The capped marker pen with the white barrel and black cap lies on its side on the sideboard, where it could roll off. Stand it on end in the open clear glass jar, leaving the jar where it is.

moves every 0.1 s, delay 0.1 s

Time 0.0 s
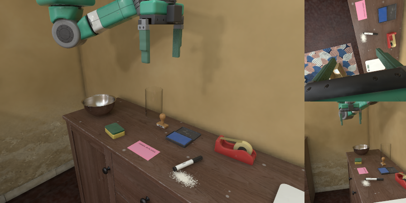C522 R503524379500600500567500574110e490481463

hold
B500496500
B500485500
B500469500
B500455500
B500446499
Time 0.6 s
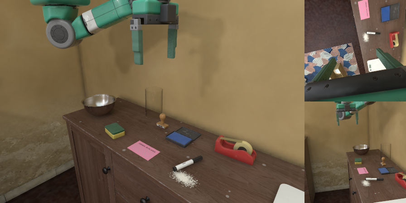C522 R497524372500600500567500574110e486481458

B500442499
B500442500
B500447500
B500455500
B501467500
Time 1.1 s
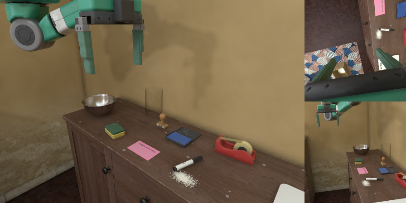C522 R477524350500600500567500574110e465481436

B501482500
hold
hold
hold
hold
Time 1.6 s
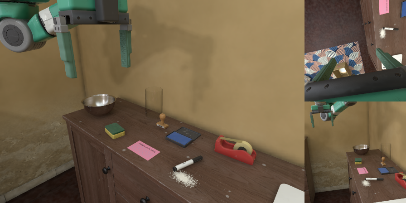C522 R472524345500600500567500574110e459480429

hold
hold
R505510507502505502460
R511520514503510503460
R516527520505514504460
R517529522506516505468
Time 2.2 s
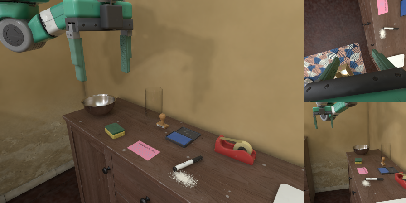C522 R474528347498600502572500570078e460483430

R517530521507517505500e505516504
R516530521507518504500e504513502
R515528520507518503500
R514527519508518503500
R514526518508518503500e500502496
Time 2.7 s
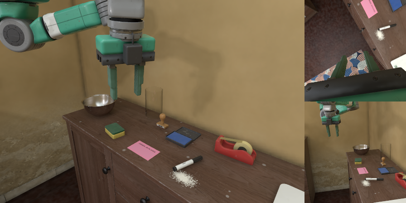C522 R482543358492599515589500545046e463491432

R514525517508518502500e499498495
R514524517508518502500e500502495
R514524516509518501500e501509495
R514524516509518501500e501509495
R513524515508517500500
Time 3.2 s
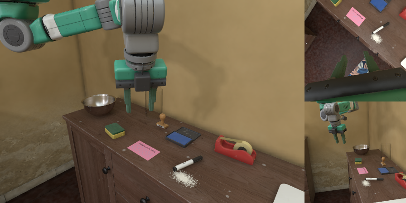C522 R489556367495595531599501515046e463494430

R514523515508517500500
R514524515508518499500
R514524515509518498500
R513524514508518498500
R513524513508518498500
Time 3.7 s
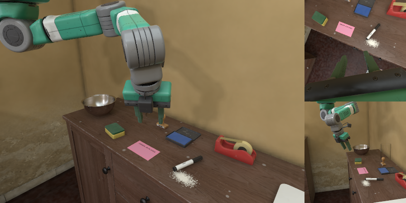C522 R496568375506590544599500485046e464499429

R514524514508518497500e501505500
R514525513508518496500e500503501
R514525513507518496500
R514526512507518496500
R515527513507518495500
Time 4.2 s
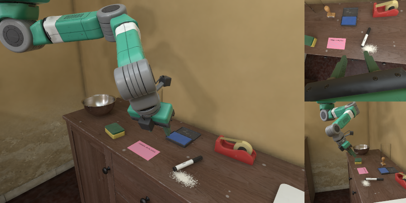C522 R503580381526582551589500455046e464502429

R514528512507518495500
R515529512506518495500
R514529511505517495500
R513529511505516494500
R512528510505515494500
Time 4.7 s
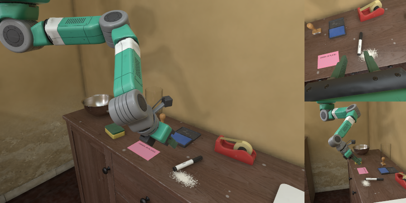C522 R510595388548573549571500430046e465507432

R511527509504514495500
R510525508503512496500
R509524507502510496500e500523514
R508523506501507497500e500531514
R506520506e499525511
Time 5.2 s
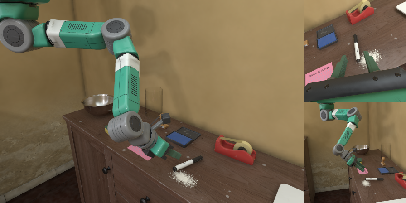C522 R515608392564565541554501416046e465515434

R504513503
hold
hold
hold
R505507502500501500500
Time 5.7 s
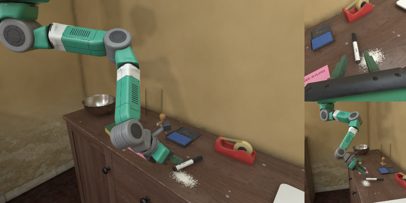C522 R517613394565565539551500414046e465522437

R509515504e498516503
R509519505e497524504
R505520503e496522503
R502517501
R501515500
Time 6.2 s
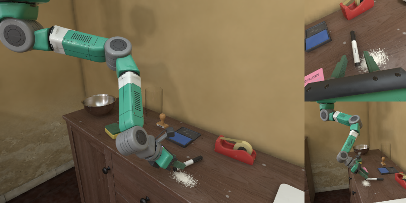C522 R520621395566565539551500414046e464529438

R501512500
R500510500
R500506500
hold
hold
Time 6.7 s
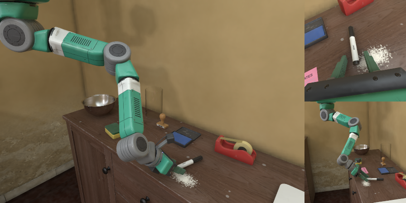C522 R521626395566564539551500414046e463533437

R500500500500500500460
R500500500500500500460
R500500500500500500461
hold
hold
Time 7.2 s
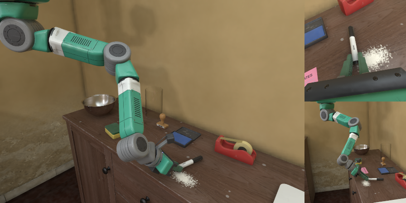C522 R521626395566564539551500414016e463533437

hold
R500487501500499500500
R499473502499498499500
R500462506495494498500
R498460510492489496500
R498461514490485495500e503478521
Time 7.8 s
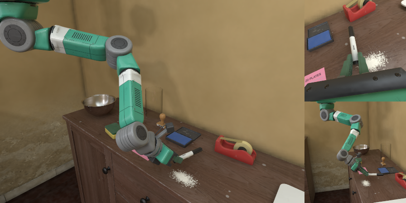C522 R520615397565565539555495417016e464528441

R497463515489484495500
R497466517489484495500
R497469519489484495500
R497472520489484495500
R497473520488484495500
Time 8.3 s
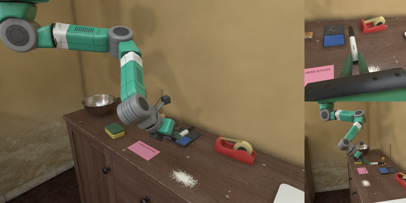C522 R518598405560567543574475437016e465519453

R496475521488484495500
R496477521489484495500e495489525
R496478522489484495500
R496479522489484495500
R496481522489485496500
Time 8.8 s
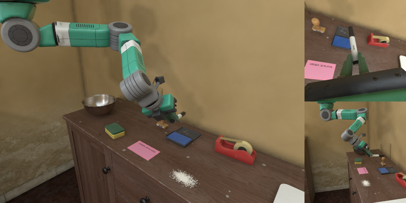C522 R516585415554571545584458466016e462514466

R496482522489485495500
R496483523489484495500
R495484523488484495500
R496485523488484495500
R496485523489484495500
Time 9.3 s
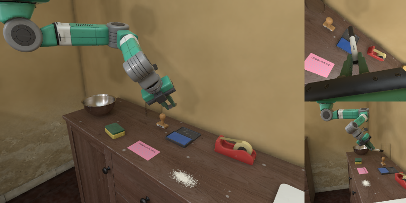C522 R514577427548576544585447499016e457514479

R496486523489485495500
R496486523489485495500
R496487524489485495500e485500524
R496488524489484496500e484500524
R496488525489484495500
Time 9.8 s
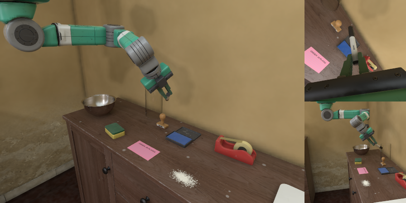C522 R512570438544580541575443532016e450515491

R496489525489484495500
R496490525489485495500
R496489525488485495500
R496490525488485495500
R496490526489484495500
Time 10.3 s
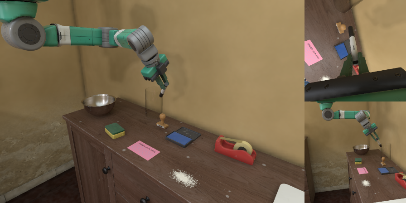C522 R509564451541584535558446562016e441518502

R496491526489484495500
R495491526489484495500e480506517
R495491527489485495500e478506518
R496492528489485496500e478509516
R496492529488485495500e477509515
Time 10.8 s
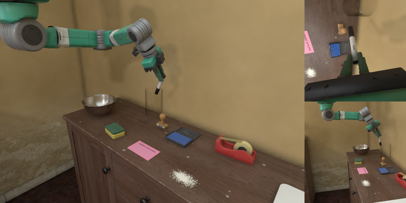C522 R507559464540587529533457584016e430522511

R496493529488484495500e477509514
R495494530489484495500e476513513
R496494531489484495500e476512512
R496494533489484495500
R495495534489485495500
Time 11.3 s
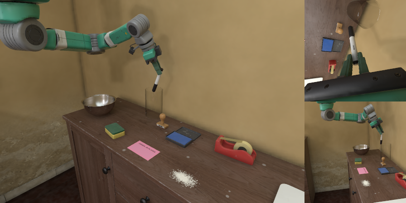C522 R505556479540589522505473596016e418527518

R495495534489485495500
R495497533490486495500
R496498532491487496500
R496499530491488496500
R496499528492490497500e482508504
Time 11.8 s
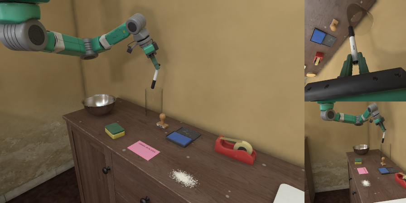C522 R502554495542589516480492598016e406534522

R496499527494492497500e483505504
R496500525497495498500e487503503
R497502522e489502503
R498501514500499500500
hold
